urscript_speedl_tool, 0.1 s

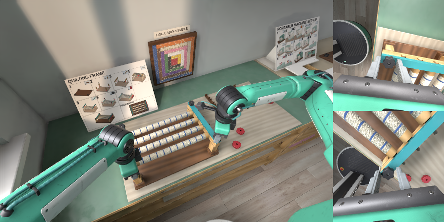R 183 558 350, -1 100 0, 29 0 96, 38. L -151 559 213, 0 100 -1, -40 0 92, 37. Base. Camera 709, -4 75 67, 100 5 0

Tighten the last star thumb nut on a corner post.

speedl(in_tool([0.000, 0.000, 0.000, 0.00, 0.00, 0.00]), a=5) # right
rq_move(255) # right
speedl(in_tool([0.000, 0.000, 0.000, 0.00, 0.00, 0.00]), a=5) # left
rq_move(254) # left
set_base([0.000, 0.000, 0.00])
